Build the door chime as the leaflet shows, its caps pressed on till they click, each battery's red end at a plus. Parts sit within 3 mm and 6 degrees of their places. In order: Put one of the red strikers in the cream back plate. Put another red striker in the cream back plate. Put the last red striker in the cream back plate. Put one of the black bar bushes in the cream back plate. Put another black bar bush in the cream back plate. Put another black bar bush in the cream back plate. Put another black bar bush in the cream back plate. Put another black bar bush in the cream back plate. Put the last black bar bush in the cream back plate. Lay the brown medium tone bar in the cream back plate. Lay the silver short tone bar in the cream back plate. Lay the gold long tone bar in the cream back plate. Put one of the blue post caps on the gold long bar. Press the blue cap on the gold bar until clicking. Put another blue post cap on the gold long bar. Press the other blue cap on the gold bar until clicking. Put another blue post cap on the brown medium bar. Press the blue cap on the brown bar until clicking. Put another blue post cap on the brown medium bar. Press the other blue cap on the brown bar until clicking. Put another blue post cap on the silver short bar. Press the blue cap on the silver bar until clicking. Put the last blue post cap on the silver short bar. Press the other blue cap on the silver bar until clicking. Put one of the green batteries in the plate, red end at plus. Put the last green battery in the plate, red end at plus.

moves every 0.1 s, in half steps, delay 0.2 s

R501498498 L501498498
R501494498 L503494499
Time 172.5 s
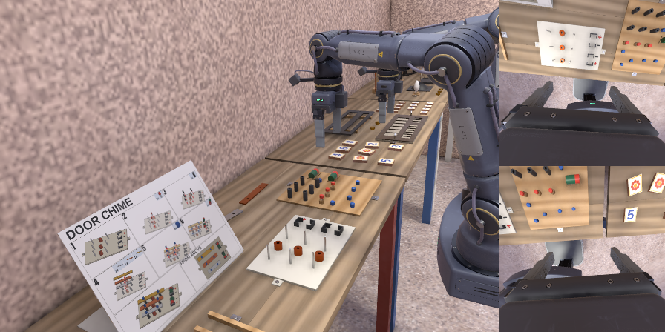C522 R608601577500600500551500586110e681531549 L544587496500600500551500586110e592532433

R503482499e500484500 L503482499e500484500
R503466499e500466500 L503466499e500466500
R503454499e500456500 L501454498e500458500
R501450498e500458500 L501450498e499458502
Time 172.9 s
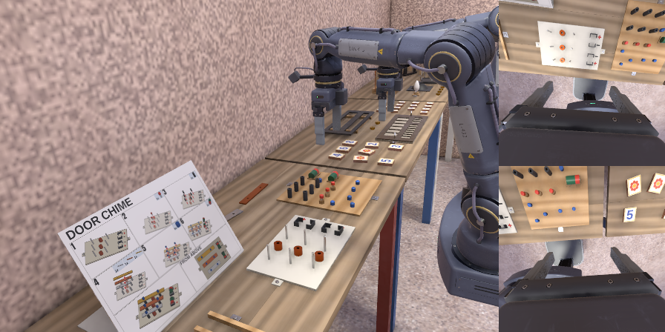C522 R608597577500600500551500586110e681528549 L544583496500600500551500586110e592528433

R501450498e500458500 L501450498e499458502
R503454499e500458500 L503456499e500458500
R503460499e500460500 L503460499e500460500
R501460498e498460499 L501460498e500460500
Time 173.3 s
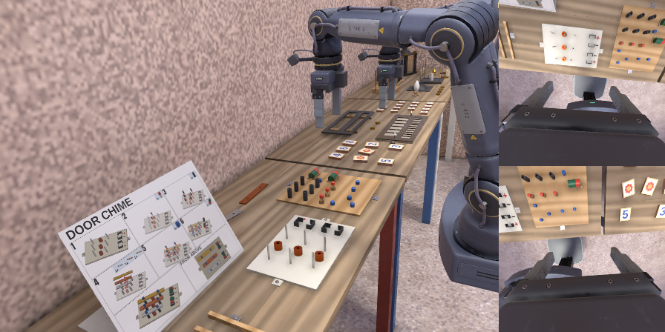C522 R608587577500600500551500586110e681520549 L544574496500600500551500586110e592521434

R501458498e498460499 L501458498e500460500
R501464498e497460501 L501466498e500460500
R503480499e497468501 L503480499e498468499
hold
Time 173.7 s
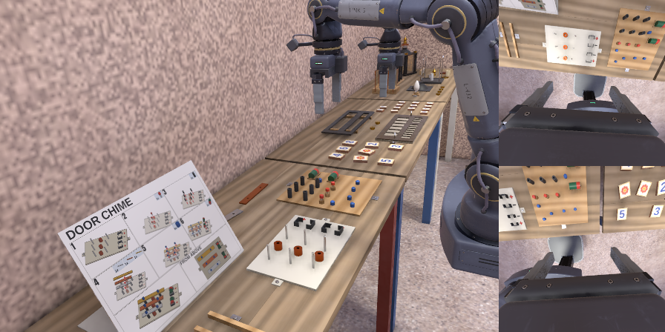C522 R608578577500600500551500586110e681511549 L544565496500600500551500586110e592512434

hold
hold
hold
hold
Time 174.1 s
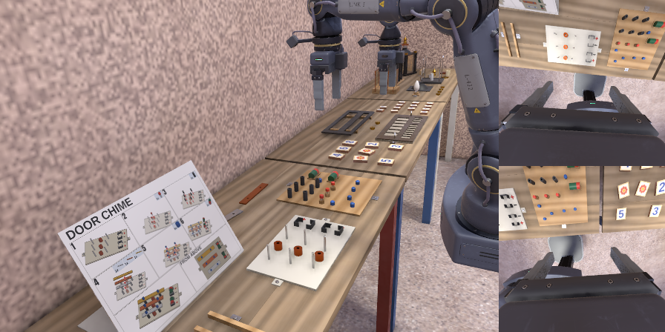C522 R608577577500600500551500586110e680507549 L544564496500600500551500586110e592508433

B502501503
B507503514
B514506528
B521509542
B528512554
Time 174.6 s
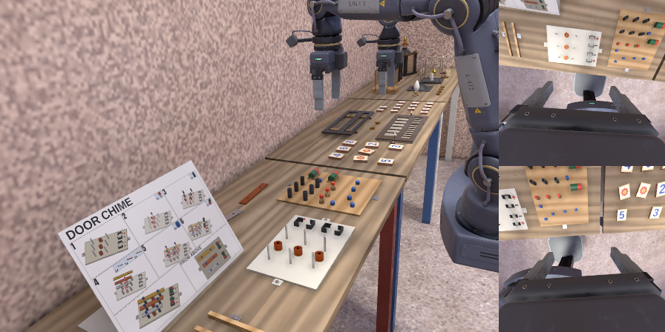C522 R606577577500600500550500587110e678507550 L543563494500600500549500587110e591508433

B532514561
B535516569
B535516571
B535516569
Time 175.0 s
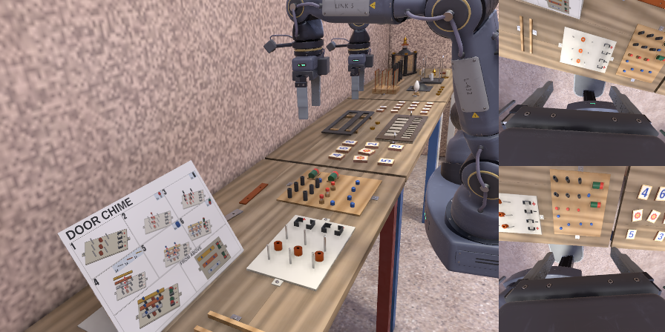C522 R572577566500600500533500594110e644507553 L526563473500600500532500595110e584508420

B534516568
B530513560
L505498498 B526511551
B519508538
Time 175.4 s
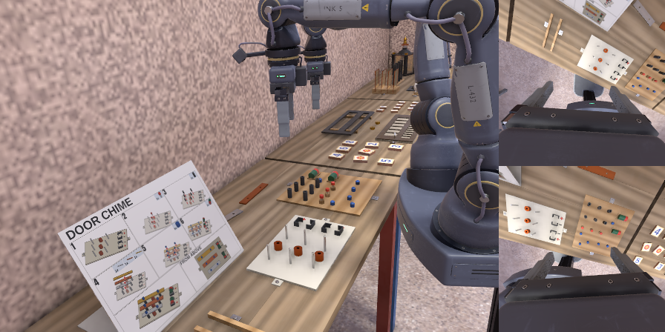C522 R541577549500600500515500599110e619507550 L512564449500600500514500599110e580508410

B511505523
B505502510
hold
hold
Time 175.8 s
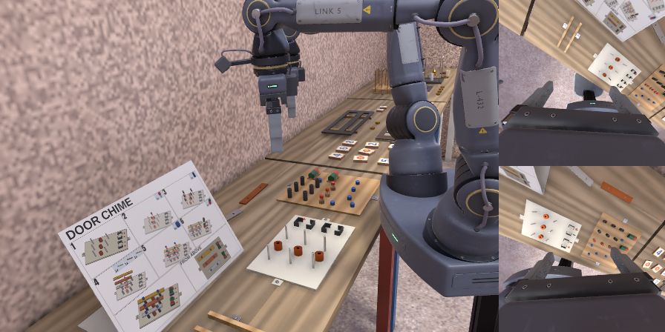C522 R523577535500600500503500600110e601507546 L507564432500600500502500600110e579508401

hold
hold
hold
hold
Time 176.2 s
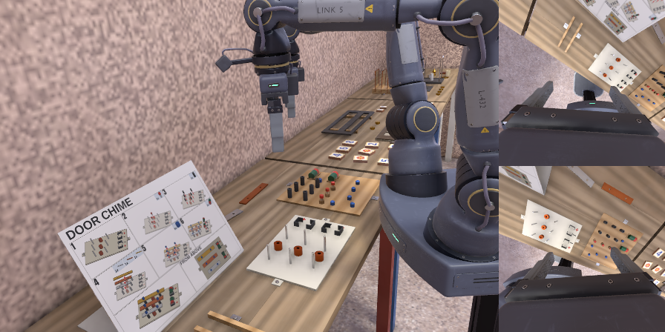C522 R523577535500600500503500600110e600507546 L507563432500600500502500600110e579508401

hold
R518498515 L514506482
R535498533500500500460 L526514461
R554498553500500500460 L544520437
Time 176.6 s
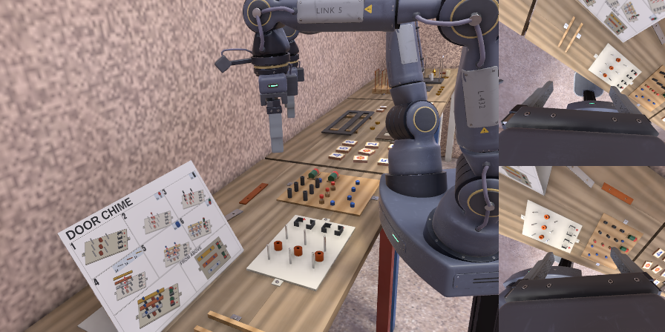C522 R523577535500600500503500600110e600507546 L507564432500600500502500600110e579508401

R568498567500500500460 L554526420
R574498574 L557528415
R575500576500500500460 L555528414
R574506576500500500460 L555530412
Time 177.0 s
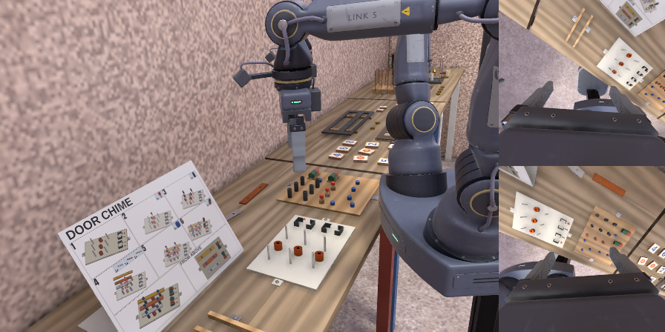C522 R535577548500600499503501600099e611508548 L517569417500600500502500600110e590507394

R571518572501500498460 L555530418
R563544565503500499460 L545524434
R551570552502500501473 L531514454
R537586538 L516506476
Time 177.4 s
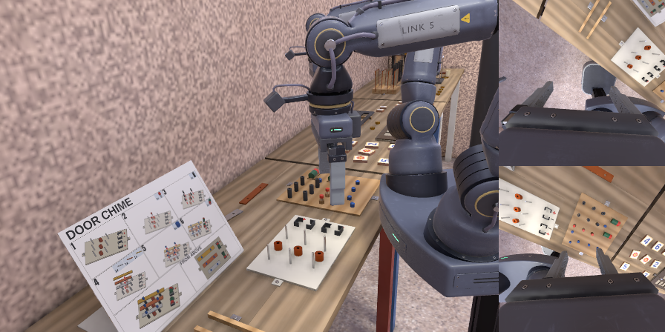C522 R551580564500600499503501600048e625510548 L528576399500600500502500600110e604508389

R529596531
R520600521
R516604515
R513602511
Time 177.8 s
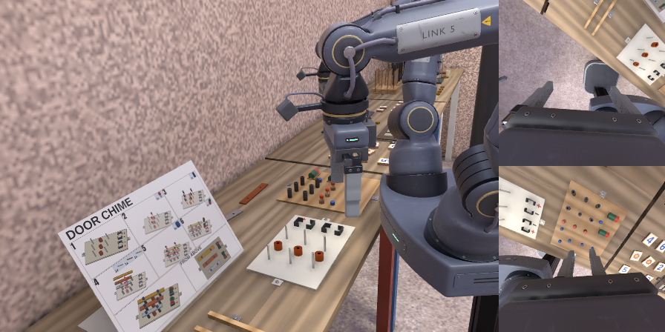C522 R559603573500600500503500600028e624509547 L531577395500600500502500600110e608508388

R510602508500498500500
R506604507
R504604506
R505602504
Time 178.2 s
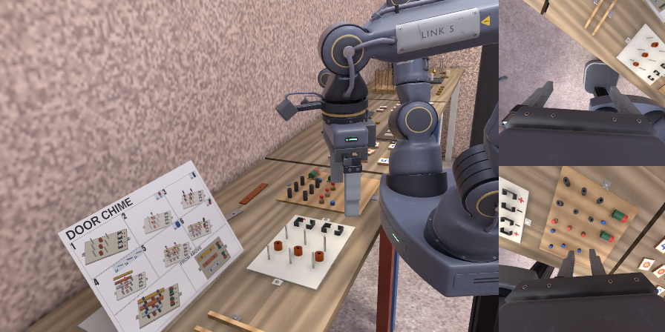C522 R561624575500600499502501600028e610508547 L531577395500600500502500600110e608508388

R506600502
R504578501
R502554501
R500526500
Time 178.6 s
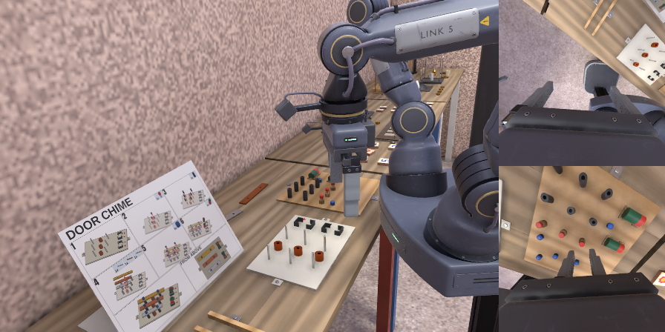C522 R562646575501600499502501600028e584513553 L531577395500600500502500600110e608508388

hold
hold
hold
hold
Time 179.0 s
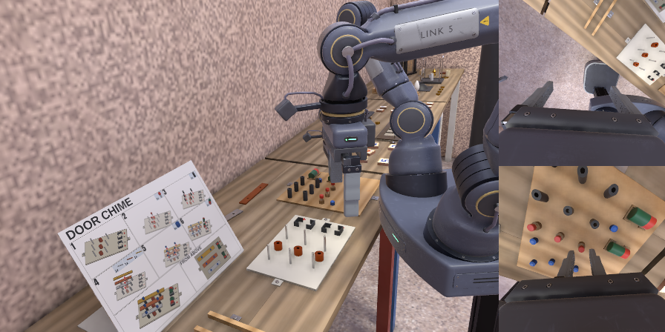C522 R562651576500600500502500600028e577518557 L531577395500600500502500600110e608508388

hold
R503498499
L505498498
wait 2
R502498501
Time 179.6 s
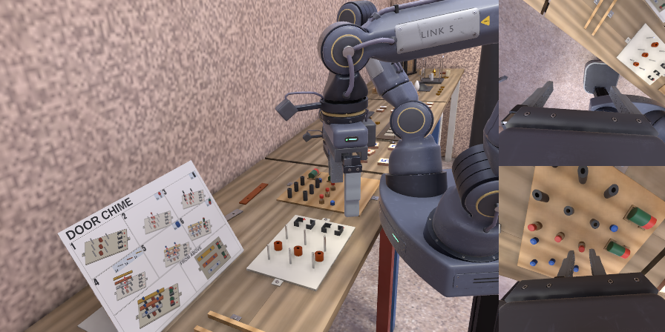C522 R562651575500600500502500600028e577518557 L531577394500600500502500600110e609508388

hold
R503506499
R503520499
R503530499
R503532499
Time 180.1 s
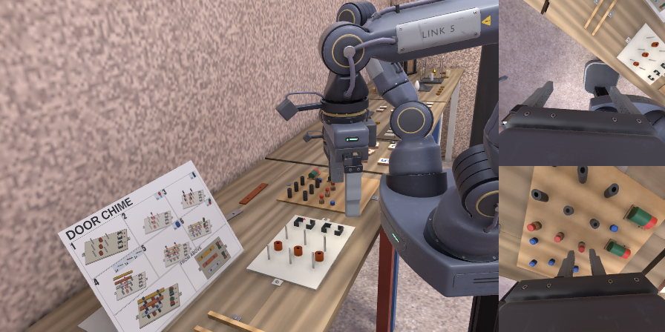C522 R562653575500600500502500600028e576519559 L531577394500600500502500600110e609508388

R503526499
hold
hold
R501498498
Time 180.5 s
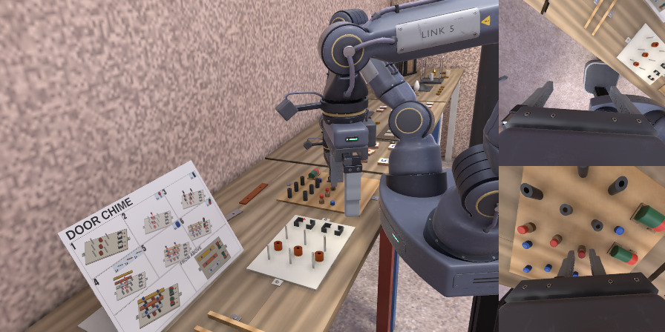C522 R562658575500600500502500600028e573523562 L531577395500600500502500600110e609508388

R501498498500500500472
hold
hold
hold
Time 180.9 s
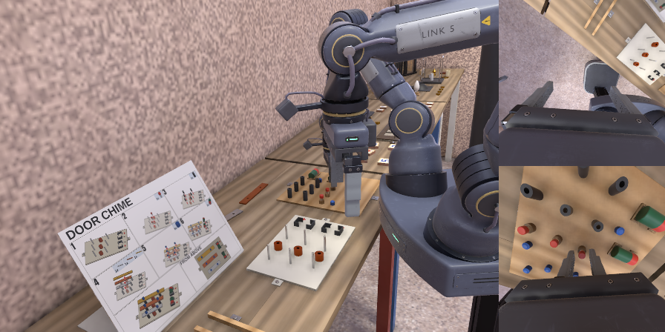C522 R562658575500600500502500600028e572523562 L531577394500600500502500600110e609508388

hold
hold
R503488499
R503466499
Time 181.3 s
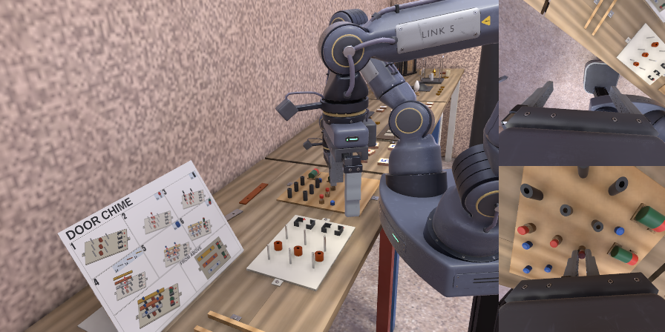C522 R562658575500600500502500600013e572523562 L531577394500600500502500600110e609508388

R503442499
R501426498 L503500499
R488430480
R470450450
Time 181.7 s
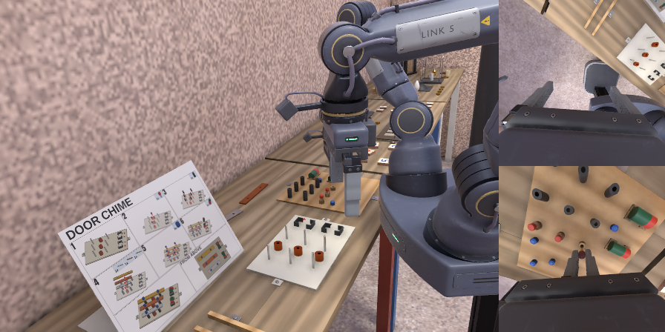C522 R562649575500600500502500600013e577518557 L531577395500600500502500600110e609508388

R454470426
R446486413
R444494407
R441498404e457498449
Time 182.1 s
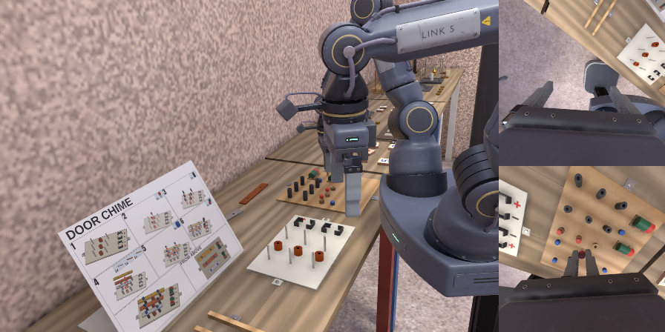C522 R554639563500600500502500600013e585511547 L531577394500600500502500600110e609508388

R440498406
R442498407
R444500407
R442500405
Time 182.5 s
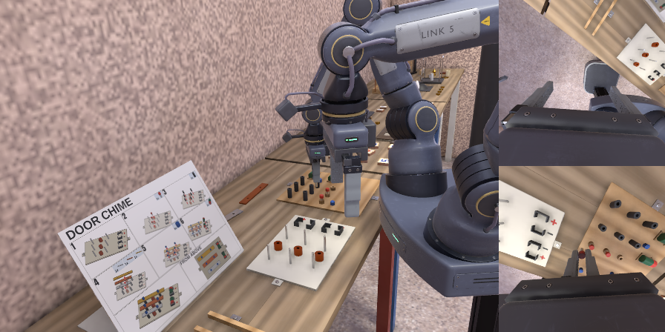C522 R541639543500600500502500600013e576510536 L531577394500600500502500600110e609508388

R440498406
R442498407
R440500406
R444500407 L502498501
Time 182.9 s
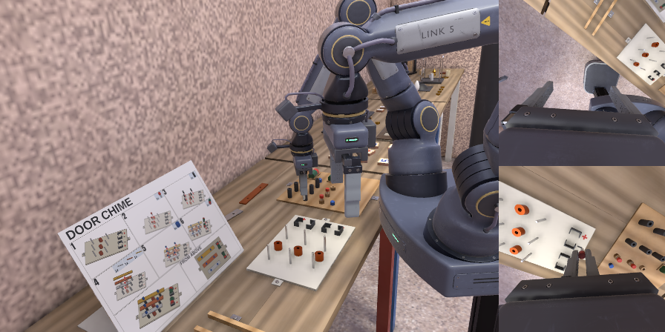C522 R528639522500600500502500600013e568512524 L531577394500600500502500600110e609508388

R443500409
R441504409
R448516418
R460528437
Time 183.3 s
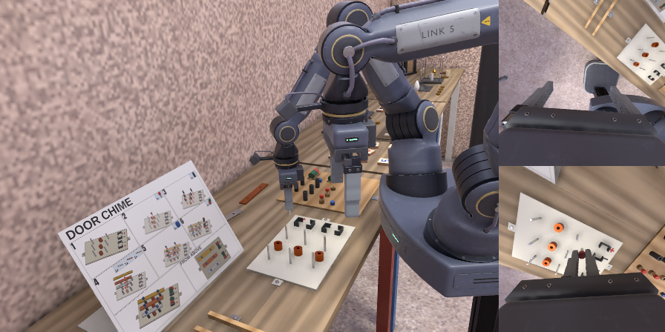C522 R513640498500600500502500600013e559518507 L531577394500600500502500600110e609508388

R475538460
R491544484
R501536498
hold
